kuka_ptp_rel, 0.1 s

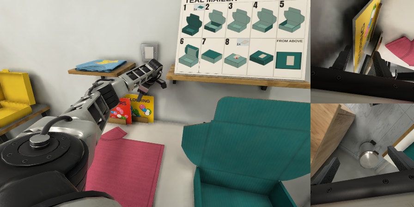R joints 67 71 -64 134 -92 98 -118, 312 -255 928, 0 0 -100, 0 100 0, 110. L joints 73 62 -56 53 -138 97 -71, 453 664 962, -10 49 -86, -81 -54 -22, 51. Torso joints 380. Base. Head 52 28. Camera 96 72 1281, 54 70 -47, 79 -61 0

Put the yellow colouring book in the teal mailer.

L: PTP_REL {A1 -0.19, A2 -0.04, A3 -0.03, A4 -0.09, A5 0.05, A6 -0.22, A7 0.09}
